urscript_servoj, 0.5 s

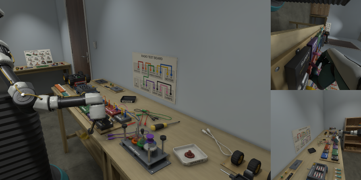R joints 18 53 64 117 -82 -152, 484 -447 58, 79 29 -54, -30 95 7, 0, tips 23 36 106, 19 56 108, 7 46 63, -10 43 56, -22 42 51. Torso joints 341. Base. Camera 81 -1365 533, 53 79 -31, 82 -56 -3
servoj([0.3172, 0.9322, 1.1202, 2.0449, -1.4310, -2.6551])
rq_move(255)
set_thumb([0.023, 0.036, 0.106])
set_index([0.019, 0.056, 0.108])
set_middle([0.007, 0.046, 0.063])
set_ring([-0.010, 0.043, 0.056])
set_little([-0.022, 0.042, 0.051])
set_torso([0.341])
set_base([0.000, 0.000, 0.0000])

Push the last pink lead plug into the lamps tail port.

servoj([0.3871, 0.9056, 1.0379, 1.9988, -1.4799, -2.6775])
rq_move(253)
set_thumb([0.022, 0.053, 0.096])
set_index([0.022, 0.042, 0.099])
set_middle([0.007, 0.046, 0.062])
set_ring([-0.010, 0.044, 0.055])
set_little([-0.022, 0.042, 0.050])
